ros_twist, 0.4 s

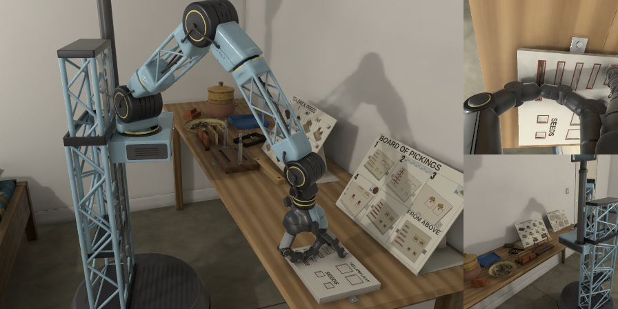R 554 -519 806, 7 3 -100, 96 25 8, 0, tips 0 -13 158, 30 105 171, 0 7 160, -30 106 171. Base. Camera 249 -1472 1520, 9 92 -38, 100 -10 1

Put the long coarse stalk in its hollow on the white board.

twist: {linear: {x: 0.000, y: 0.000, z: 0.000}, angular: {x: 0.00, y: 0.00, z: 0.00}}
gripper: {position: 0.008}
thumb: {thumb_x: 0.000, thumb_y: -0.010, thumb_z: 0.000}
index: {index_x: 0.000, index_y: 0.042, index_z: -0.029}
middle: {middle_x: 0.000, middle_y: 0.017, middle_z: 0.000}
ring: {ring_x: 0.000, ring_y: 0.041, ring_z: -0.029}
cmd_vel: {linear: {x: 0.000, y: 0.000}, angular: {z: 0.000}}
